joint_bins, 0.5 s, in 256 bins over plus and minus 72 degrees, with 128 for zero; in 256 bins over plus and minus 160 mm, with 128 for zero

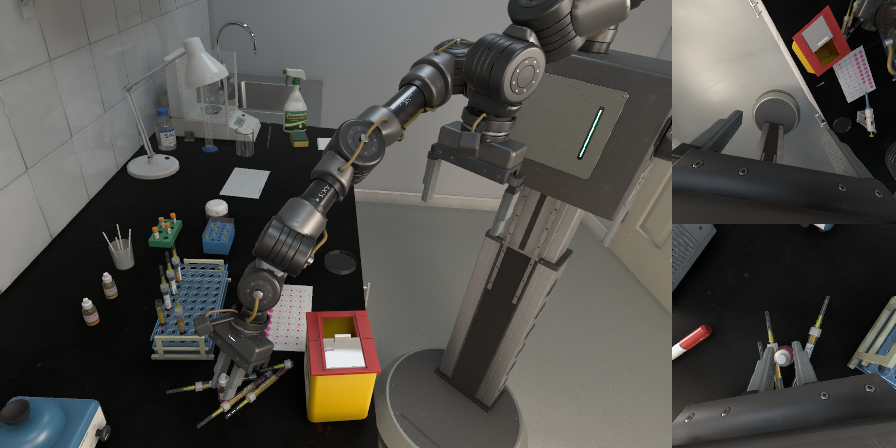R joints 75 0 -126 23 -37 9 -52, 773 -187 36, 44 3 -90, 6 -100 0, 24. L joints 142 -5 -130 104 -34 41 -159, 457 13 389, 0 0 -100, 0 -100 0, 110. Torso joints 862. Camera 998 235 705, -63 -55 -55, -70 71 9

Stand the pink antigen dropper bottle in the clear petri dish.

148 158 141 193 119 100 135 48 128 128 128 128 128 128 128 255 128
